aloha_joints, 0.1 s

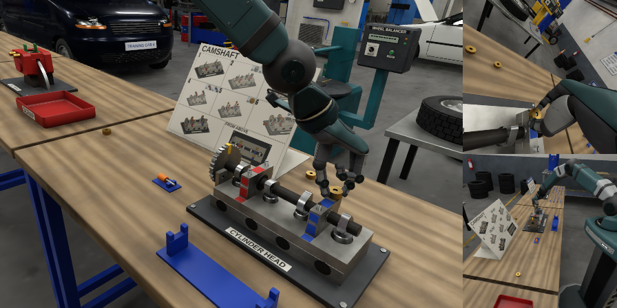R joints 73 62 69 12 -12, 274 -693 977, -11 -6 -99, 44 -90 0, 8, tips 16 30 124, 15 64 125, 7 43 71. Torso joints 776. Base. Camera -247 -632 1279, 87 22 -45, 28 -96 7
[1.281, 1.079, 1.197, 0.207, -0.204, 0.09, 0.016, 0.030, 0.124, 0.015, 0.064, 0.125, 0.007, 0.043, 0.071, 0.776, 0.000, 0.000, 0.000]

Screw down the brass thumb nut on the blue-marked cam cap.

[1.285, 1.079, 1.193, 0.219, -0.115, 0.00, 0.019, 0.058, 0.112, 0.021, 0.035, 0.112, 0.006, 0.043, 0.069, 0.776, 0.000, 0.000, 0.000]
